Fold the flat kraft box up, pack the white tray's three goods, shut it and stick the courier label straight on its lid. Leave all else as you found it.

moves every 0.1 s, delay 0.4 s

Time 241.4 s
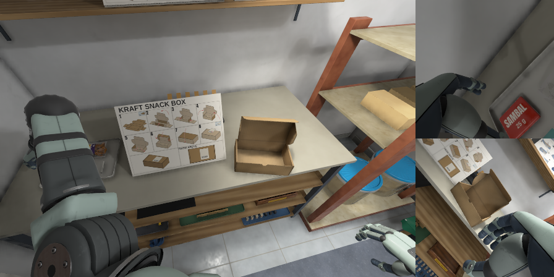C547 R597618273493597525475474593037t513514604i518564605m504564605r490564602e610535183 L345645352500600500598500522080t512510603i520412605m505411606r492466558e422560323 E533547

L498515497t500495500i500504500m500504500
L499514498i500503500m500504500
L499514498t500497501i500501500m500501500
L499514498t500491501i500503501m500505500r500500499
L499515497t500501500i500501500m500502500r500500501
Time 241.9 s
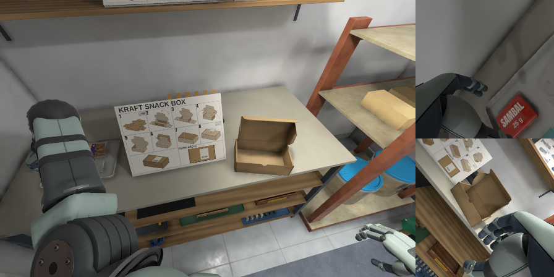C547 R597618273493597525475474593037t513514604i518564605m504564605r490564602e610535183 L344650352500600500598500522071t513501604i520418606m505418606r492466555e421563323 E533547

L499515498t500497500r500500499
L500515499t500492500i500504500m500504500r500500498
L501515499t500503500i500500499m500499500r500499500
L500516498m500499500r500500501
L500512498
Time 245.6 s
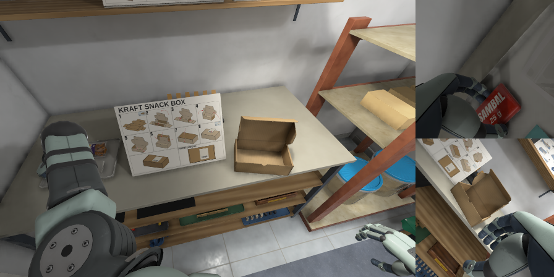C547 R597618273493597525475474593037t513514604i518564605m504564605r490564602e610535183 L343665351499600500598501522043t512489604i520434605m505433605r492466550e417577322 E533547

L500493500
L500489499
L501484498r500499499
L501479498
L500477499
L500478499
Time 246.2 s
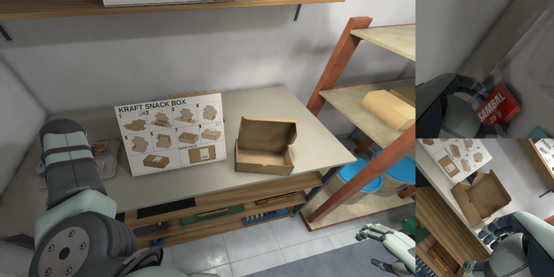C547 R597618273493597525475474593037t513514604i518564605m504564605r490564602e611535183 L343663351500600500598500522042t512488604i520434605m505433605r492465548e419575322 E533547

L500486499
hold
L500499498
hold
L500496498
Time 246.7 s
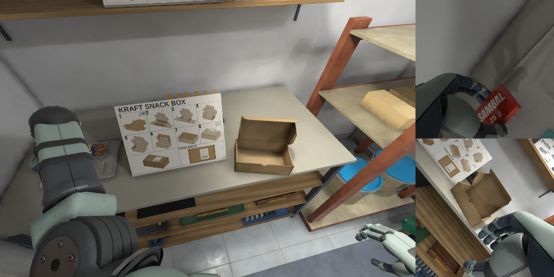C547 R597618273493597525475474593037t513514604i518564605m504564605r490564602e610535183 L343653351500600500598500522042t512488604i520434605m505433605r492464547e419567322 E533547

L501480499500501500500
L504464498500503499500
L517459496500509498500t504479496
L531464493499517497500
L545474491498525496500e530451497
L554485489498531494500e531458495
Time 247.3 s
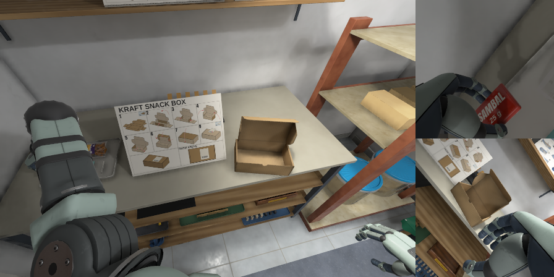C547 R597618273493597525474474593037t513514604i518564605m504564605r490564602e611535183 L344648351500600500598500521042t512488604i520434605m505433605r492464547e420563322 E533547

L559491489498533493500
L559493489498534493500
L560493490498534493500
L561494490497534493500
L562494493496533494500
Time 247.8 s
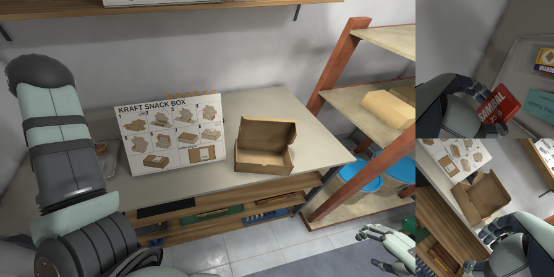C547 R597618273493597525475474593037t513514604i518564605m504564605r490564602e610535183 L362635348506600497599494486042t513488604i520434605m505433605r492464547e432539320 E533547

L561495495496532495500
L562495498496531495500t501479496i498515497
L563496500495530496500
L562496501494529497500
L562497502494528498500
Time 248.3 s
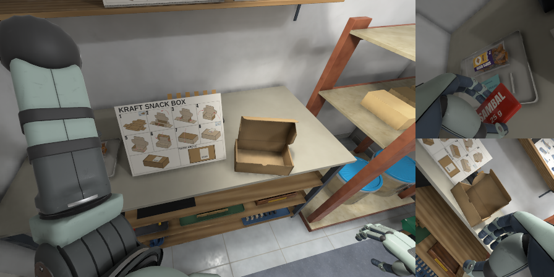C547 R597618273493597525475474593037t513514604i518564605m504564605r490564602e610535183 L394631344512598486571482432042t514488604i520434605m505433605r492464547e444524315 E533547

L562497503495527498500
L563497503497525498500
L561498504499520499500
L561500504500516499500
L561502505502511499500
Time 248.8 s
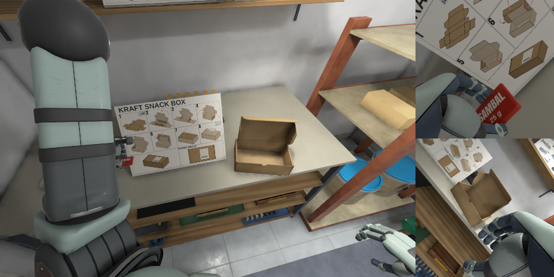C547 R597618273493597525475474593037t513514604i518564605m504564605r490564602e610535183 L430629344504595470520470407042t512488604i520434605m505433605r492464547e459518311 E533547

L560503506505507499500
L560504506506505498500
L560504507507504498500
L559506508508503499500
L558508508508503498500e529510489
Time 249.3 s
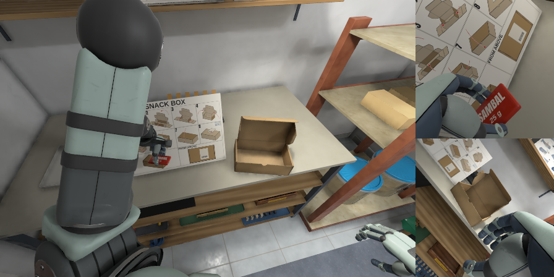C547 R597618273493597525475474593037t513514604i518564605m504564605r490564602e610535183 L463629346496595470490470405042t512488604i520434605m505433605r492464547e478517306 E533547

L556510509509503498500e515507496
L551511510510503498500e508508503
L550513510510504498500e507511508
L551512508509504498500e508515510
L552510505507503498500e511516507
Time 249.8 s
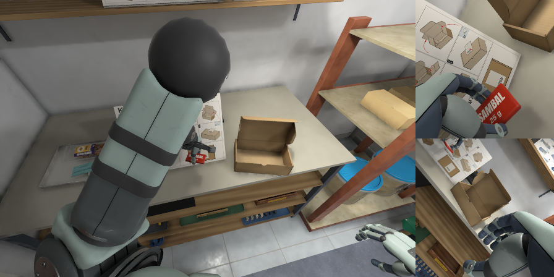C547 R596618273493597525475474593037t513514604i518564605m504564605r490564602e609535183 L495633351497599483483483403042t512488604i520434605m505433605r492464547e497521299 E533547

L552507501505502499500e510516508
L553505498503501499500e511516506
L553503497e511517506
L552503499e512521507
L547503505e513524508
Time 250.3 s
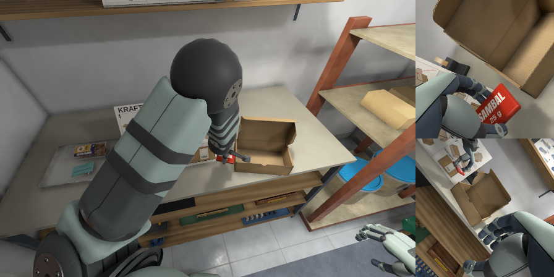C547 R596618272493597525475474593037t513514604i518564605m504564605r490564602e609534183 L523639355499600498476498403042t512488604i520434605m505433605r492464547e502527302 E533547

L533507518e511527510
L517511529e506528514
L505517531
L500523527
L499528519
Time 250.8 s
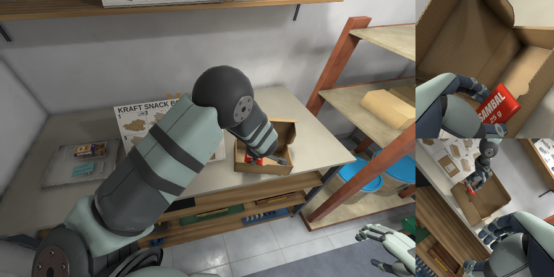C547 R596618273493597525475474593037t513514604i518564605m504564605r490564602e609535183 L551642357500600500476500403042t512488604i520434605m505433605r492464547e508537306 E533547

L499528512
L499525507
L499521504
L499519502
L499518502
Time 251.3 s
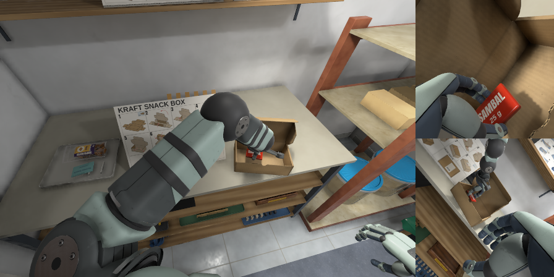C547 R596618272493597525475474593037t513514604i518564605m504564605r490564602e609534182 L554654370500600500476500403042t512488604i520434605m505433605r492464547e510552312 E533547

L498511501
L498504500
hold
hold
hold
